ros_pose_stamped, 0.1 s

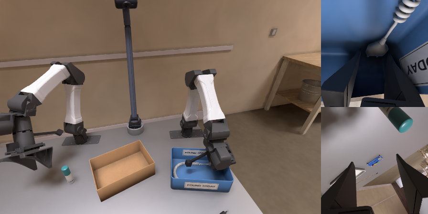R 322 -334 121, 56 16 -81, 20 93 32, 75. L 297 377 24, -16 52 -84, -98 3 20, 47. Camera 759 93 644, -84 6 -54, 8 100 -1
right_pose: {position: {x: 0.3215, y: -0.3337, z: 0.1207}, orientation: {x: 0.143, y: 0.940, z: 0.129, w: 0.280}}
right_gripper: {position: 0.0750}
left_pose: {position: {x: 0.2969, y: 0.3769, z: 0.0235}, orientation: {x: -0.647, y: 0.708, z: 0.255, w: 0.122}}
left_gripper: {position: 0.0470}

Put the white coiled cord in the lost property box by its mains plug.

left_pose: {position: {x: 0.2967, y: 0.3769, z: 0.0226}, orientation: {x: -0.646, y: 0.709, z: 0.253, w: 0.125}}
